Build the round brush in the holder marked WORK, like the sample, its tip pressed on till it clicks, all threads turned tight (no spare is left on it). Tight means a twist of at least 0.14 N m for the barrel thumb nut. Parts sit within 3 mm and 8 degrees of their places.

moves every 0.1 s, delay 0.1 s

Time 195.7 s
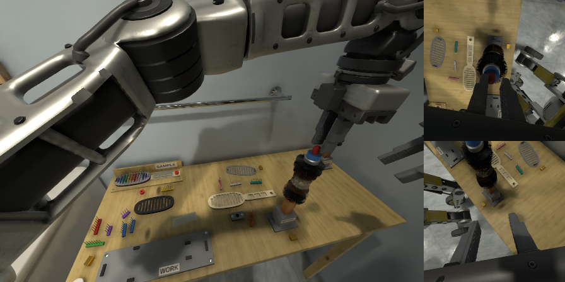C535 R591554301445582517529500596042e628524221 L557545308500600500504500400023e487503296

L500501500
L500507500
L500512500
L500510500
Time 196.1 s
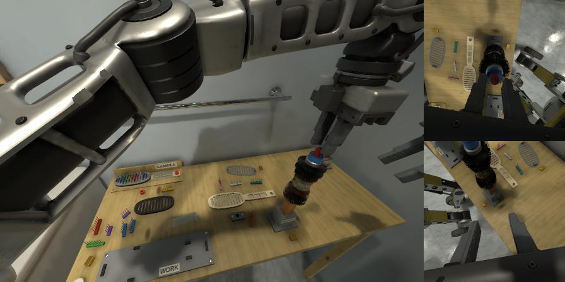C535 R591554301445582517529500596042e628524221 L557548308500600500504500400023e486504297

hold
hold
L500500500500500500477
hold
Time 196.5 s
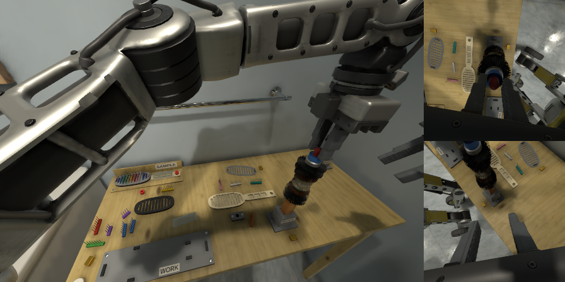C535 R591554301445582517529500596042e628524221 L557549308500600500504500400018e486504298

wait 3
L500499500
hold
L500497500
L500495500
hold
